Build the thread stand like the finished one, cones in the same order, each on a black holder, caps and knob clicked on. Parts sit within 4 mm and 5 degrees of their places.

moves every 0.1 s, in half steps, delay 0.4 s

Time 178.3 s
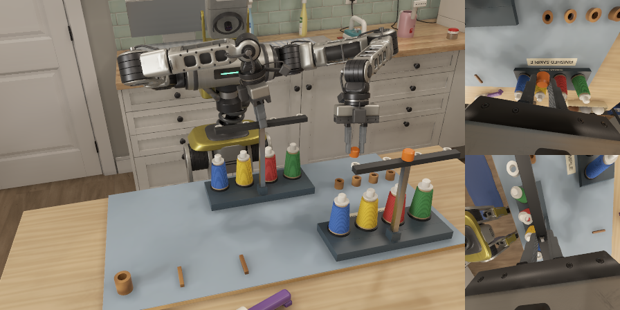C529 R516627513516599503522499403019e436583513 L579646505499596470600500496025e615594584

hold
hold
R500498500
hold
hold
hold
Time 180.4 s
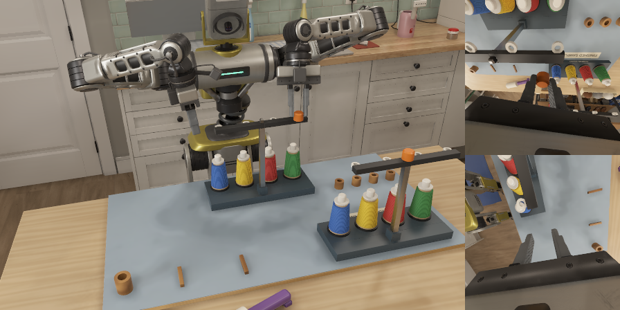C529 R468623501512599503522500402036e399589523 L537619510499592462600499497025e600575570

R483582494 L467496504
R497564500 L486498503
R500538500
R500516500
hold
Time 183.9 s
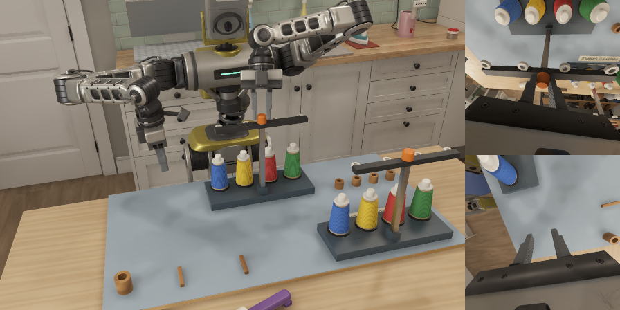C529 R449646495510599502522500402036e383602533 L516622512498590457600501497025e585568560

hold
L501504501
L501508501
hold
hold
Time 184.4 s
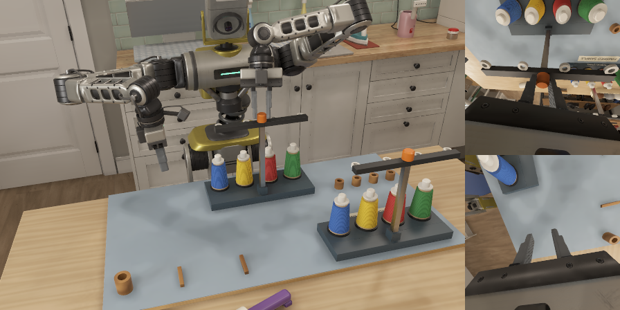C529 R449646495510599502522500402036e383602533 L516621512498590457600500496025e584567561

hold
hold
hold
L500500500501500499516
hold
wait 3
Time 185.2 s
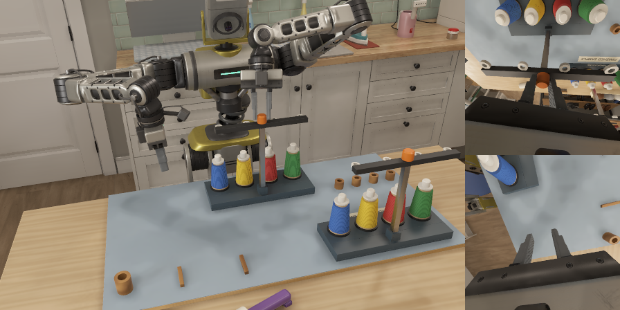C529 R449646495510599502522500402036e383602533 L516622512498590457600500496025e584567561

hold
L506482508
L514462517
L542456528
L575460536
L596470537
L602480534e576530577
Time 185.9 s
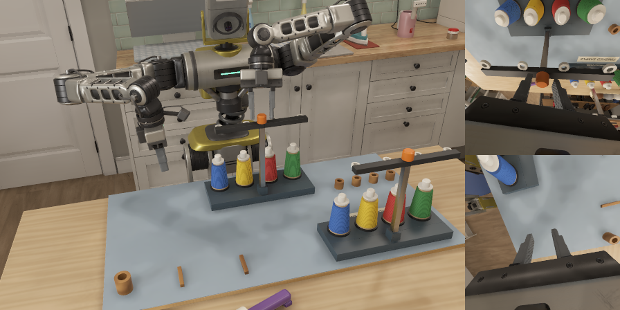C529 R449646495510599502522500402036e383602533 L516621513499591458600500496041e584567561

L603484533
L603486533
L599488531
L589488527
L565490520
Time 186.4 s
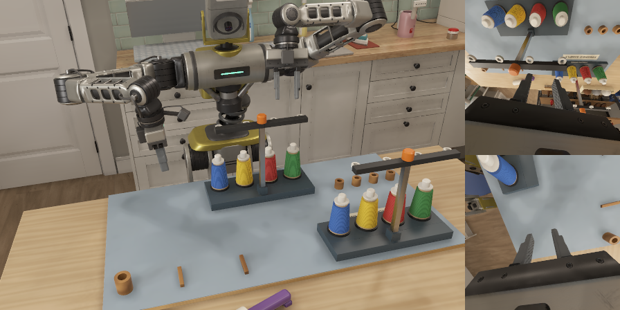C529 R449646496510599502522500402036e383602533 L536611522498591458600500496041e601571577

L540494511
L518498504e504504516
hold
hold
hold
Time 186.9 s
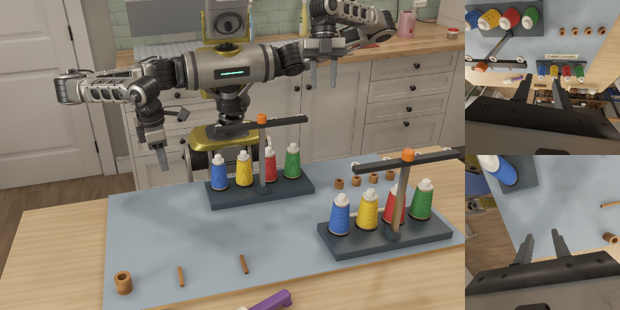C529 R449646496510599502522500402036e383602533 L561608530498591458600500496041e614584595

hold
hold
hold
hold
hold
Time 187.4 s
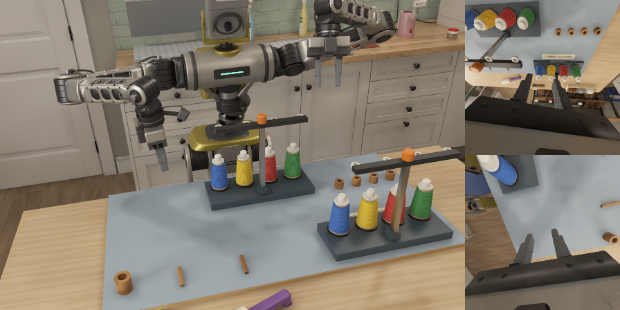C529 R449646495510599502522500402036e383602533 L563607530499591458600500496041e615584597

hold
hold
hold
hold
hold
